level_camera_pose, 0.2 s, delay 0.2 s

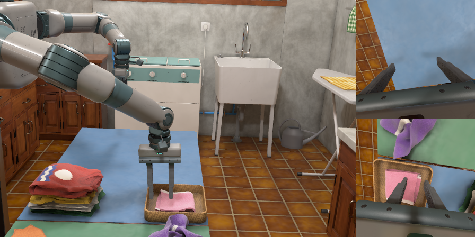R -33 622 1178, 5 100 0, -100 5 0, 50. L -243 505 1848, 0 100 0, -3 0 -100, 126. Base. Camera 1476, 1 30 95, 100 -3 0
R492656545505600500400505500050 L439626712500600500497500400126 B500500500

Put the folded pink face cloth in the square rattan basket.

R492654545500600500400500500050
